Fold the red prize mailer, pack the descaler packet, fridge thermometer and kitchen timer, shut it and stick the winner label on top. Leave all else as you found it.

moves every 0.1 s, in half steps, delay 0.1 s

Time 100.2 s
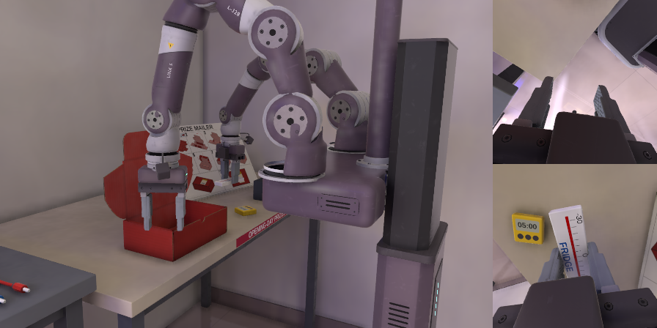C511 R482583617500600501423499564035e519477583 L455576469500600500600500501058e480454464

R474494366498562500500
R470496368498562500500
R462498369498562500500
R454498373498562500500
R446498376498562500500
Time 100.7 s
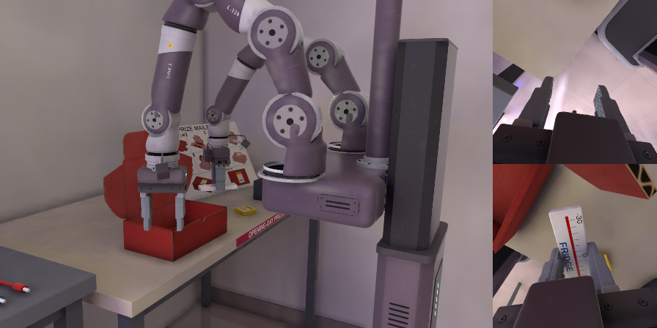C511 R474581581500600502472499596035e514470562 L455576469500600500600500501058e480454464

R437500380498562502500
R433500382498562502500
R437506386498560502500
R448536403498550502500
R460566427498538502500
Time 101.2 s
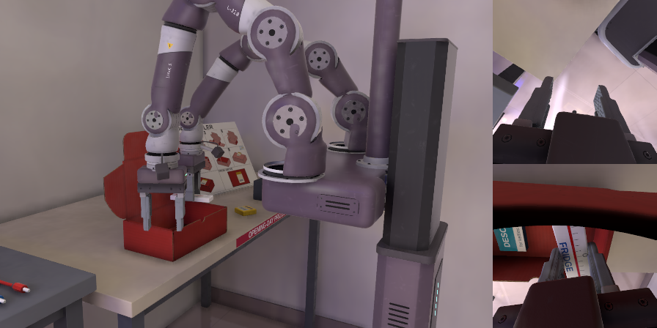C511 R457582548501600501530499596035e505474544 L455576469500600500600500501058e480454464

R478584461498522504500
R495586488
R502570500
R504548500500500502510
R504524500
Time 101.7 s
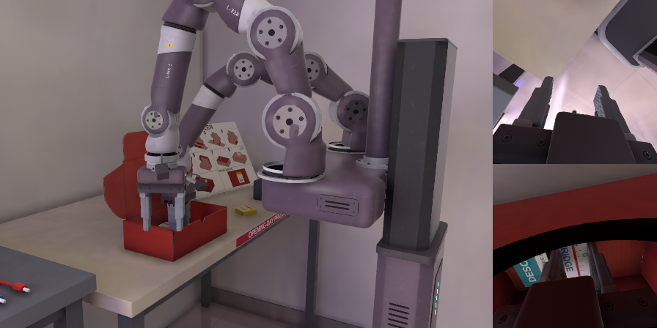C511 R451602538500600500546500589035e496491538 L455576469500600500600500501058e480454464

hold
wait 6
R502498502
hold
hold
hold
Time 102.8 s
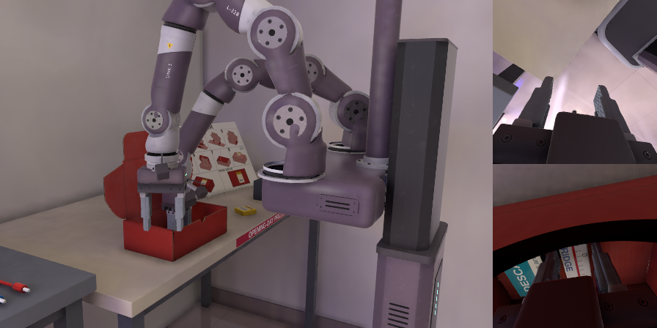C511 R452605538500600500546500589045e495494538 L455576469500600500600500501058e480454464

R504474500
R504446500
R504416504500498500500
R511400515500494500507
R537418546500480498500
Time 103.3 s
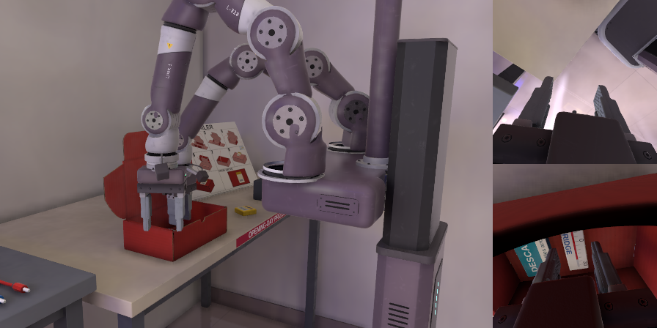C511 R452592539499600500545500589045e499485538 L455576469500600500600500501058e480454464

R563448580500464498507
R574474599500456498500
R580490607500452498507
R582496607500452498500
R584498605500452500507
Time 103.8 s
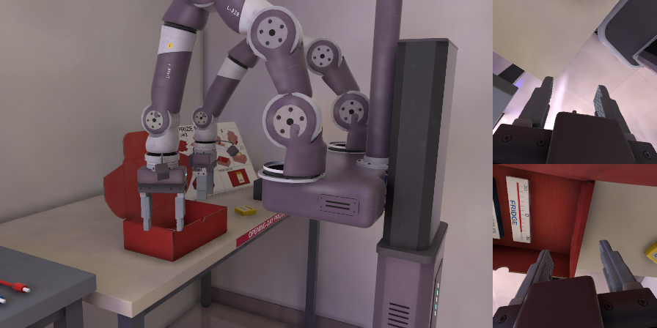C511 R469582563500600499510501600066e510470551 L455576469500600500600500501058e480454464

R584498607500452500500
R582498607502452498506
R582498607502450498500
R580500605502452498505
R572510593502458498500
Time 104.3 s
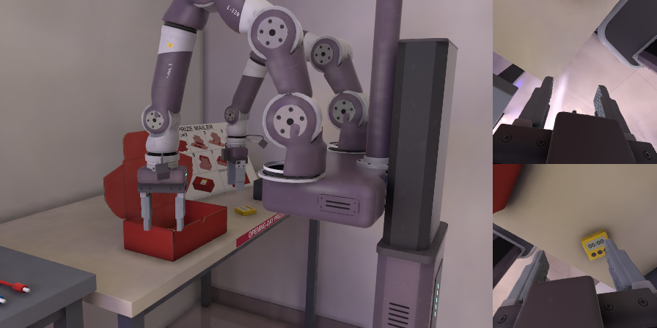C511 R491581593499600499464501593084e522467569 L455576469500600500600500501058e480454464

R559522576502466500500
R535534544502480500500
R513540515
R502526502
hold
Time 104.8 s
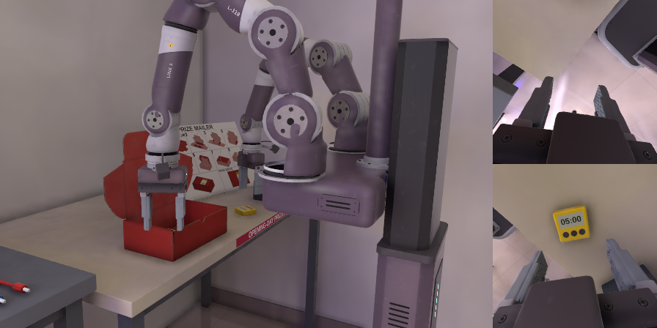C511 R501589607500600499445501584084e527472581 L455576469500600500600500501058e480454464

hold
hold
R494516494500498500500
R485536489
R483550489502498500500
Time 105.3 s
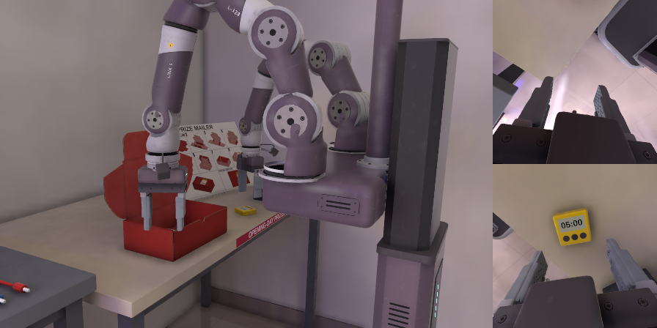C511 R500592606500600499445500583084e525474581 L456576469500600500600500501058e480454464

R489554489
R495548492
R500538496
R502522498
R500508500
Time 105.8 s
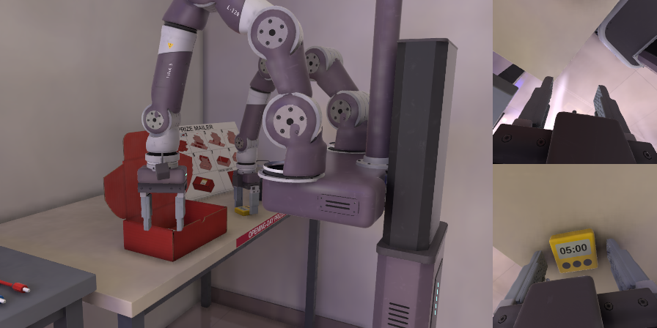C511 R497606604500600500444500583084e520485583 L455576469500600500600500501058e480454464

R500502500
hold
hold
R502498498500500500460
R502498498500500500460
R502498498500500500460
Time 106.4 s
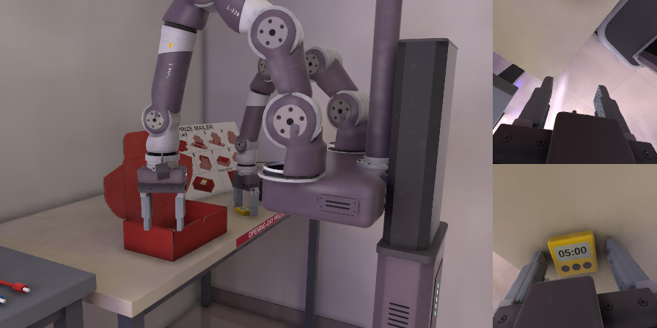C511 R497606604500600500444500583072e519486583 L455576469500600500600500501058e480454464

R502498500500500500490
R502498500500500500490
R502498500500500500490
hold
hold
R500498498
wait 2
